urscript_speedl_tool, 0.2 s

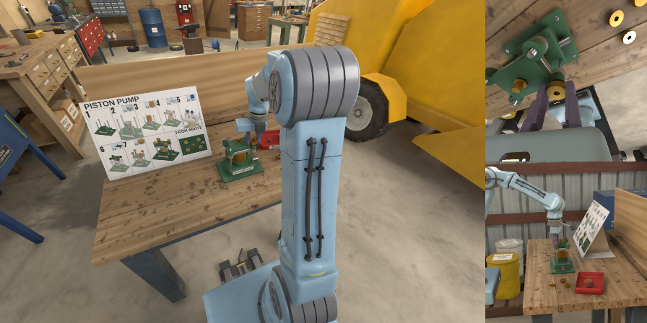R 53 419 558, 0 100 0, 99 0 14, 27. Base. Camera 573, 0 69 73, 100 0 0

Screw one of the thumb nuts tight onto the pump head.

speedl(in_tool([-0.010, 0.003, 0.000, 0.00, 0.00, 0.56]), a=5)
rq_move(192)
set_base([0.000, 0.000, 0.00])
